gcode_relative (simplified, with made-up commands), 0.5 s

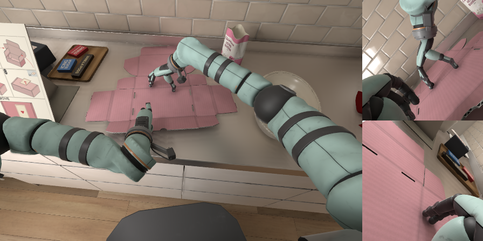R 606 0 13, 2 1 -100, 42 91 2, 81, tips 12 -6 102, 18 89 104, 2 89 105. L 422 49 44, 46 -2 -89, -89 3 -46, 33, tips 13 -7 91, 13 -70 91, 5 -36 63. Base. Head -7 50. Camera 117 -8 487, 56 -8 -82, -12 -99 1

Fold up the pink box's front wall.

T1 G91 G1 X-0.9 Y-0.3 Z0.6 A0.0 B0.0 C0.0 S66.4
T1 M100 (middle) 0.9 0.3 0.9
T2 G91 G1 X39.8 Y-1.9 Z23.9 A0.2 B5.7 C-0.1 S26.5
T2 M100 (thumb) -0.4 -1.2 -0.4
